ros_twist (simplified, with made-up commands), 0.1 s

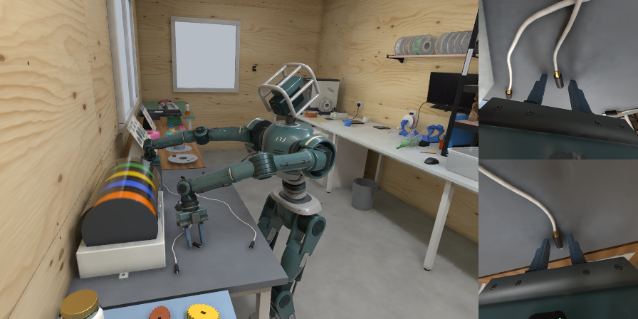R 528 -629 16, -12 -35 -93, 94 -35 1, 33. L 565 159 18, -1 38 -93, -100 -1 0, 41. Base. Camera 916 1055 664, -48 -82 -31, -87 50 3

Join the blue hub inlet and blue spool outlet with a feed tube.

right_twist: {linear: {x: -0.001, y: 0.001, z: -0.005}, angular: {x: 0.00, y: 0.00, z: 0.00}}
right_gripper: {position: 0.033}
left_twist: {linear: {x: 0.001, y: 0.003, z: -0.003}, angular: {x: 0.00, y: 0.00, z: 0.00}}
left_gripper: {position: 0.041}
cmd_vel: {linear: {x: 0.000, y: 0.000}, angular: {z: 0.00}}
